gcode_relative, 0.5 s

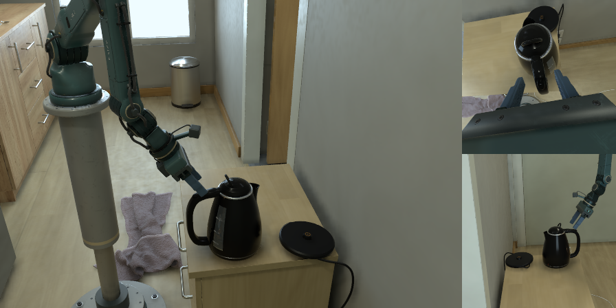R 306 -257 219, 56 6 -82, 11 -99 0, 60. Camera 232 -1162 793, 15 87 -48, 99 -17 1

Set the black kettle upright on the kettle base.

G91 G1 X14.0 Y2.8 Z-67.1 A0.2 B-1.3 C0.3 S59.8
